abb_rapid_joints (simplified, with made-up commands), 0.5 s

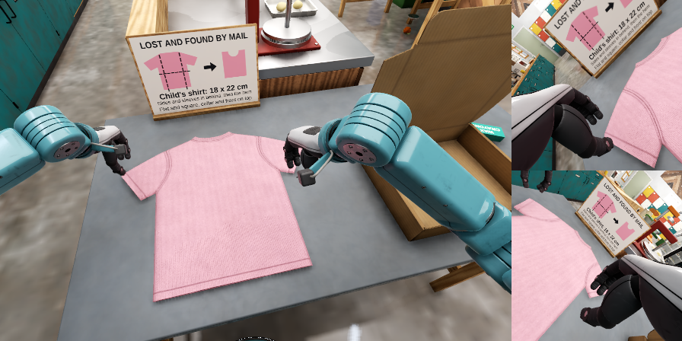R joints 49 28 -47 123 32 -94 39, 460 -88 149, 0 0 -100, 92 39 -1, 35, tips 15 22 124, 21 72 126, 4 72 125. L joints 48 56 -51 105 36 -69 55, 537 325 83, 0 0 -100, -98 -18 0, 35, tips 15 -22 124, 21 -72 126, 4 -72 125. Torso joints 308. Base. Head 0 52. Camera 143 0 557, 62 0 -79, 0 -100 0
T_ROB_R: MoveAbsJ [48.5,27.9,-47.3,123.1,32.0,-94.1,38.6], v10, fine, tool0;
T_ROB_R: g_MoveTo 35.1;
T_ROB_R: Set_thumb [14.7,22.0,124.2];
T_ROB_R: Set_index [21.1,72.0,125.7];
T_ROB_R: Set_middle [4.2,72.2,125.5];
T_ROB_L: MoveAbsJ [48.2,56.2,-50.8,105.5,35.8,-69.4,54.5], v10, fine, tool0;
T_ROB_L: g_MoveTo 35.3;
T_ROB_L: Set_thumb [14.9,-21.8,124.1];
T_ROB_L: Set_index [21.0,-72.1,125.7];
T_ROB_L: Set_middle [4.2,-72.1,125.4];
Set_torso [308.2];
Set_base [0.0,0.0,0.0];
Set_head [0.1,52.0];

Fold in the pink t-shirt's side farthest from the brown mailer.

T_ROB_R: MoveAbsJ [49.4,14.0,-57.5,119.9,23.1,-97.7,42.9], v300, fine, tool0;
T_ROB_R: g_MoveTo 35.6;
T_ROB_R: Set_thumb [14.7,21.7,124.3];
T_ROB_R: Set_index [21.0,72.2,125.8];
T_ROB_R: Set_middle [4.2,72.4,125.5];
T_ROB_L: MoveAbsJ [47.2,54.9,-51.2,104.2,33.2,-69.6,56.7], v30, fine, tool0;
T_ROB_L: g_MoveTo 35.6;
T_ROB_L: Set_thumb [14.9,-21.7,124.3];
T_ROB_L: Set_index [21.0,-72.3,125.7];
T_ROB_L: Set_middle [4.3,-72.3,125.5];
Set_base [-0.1,0.0,0.0];
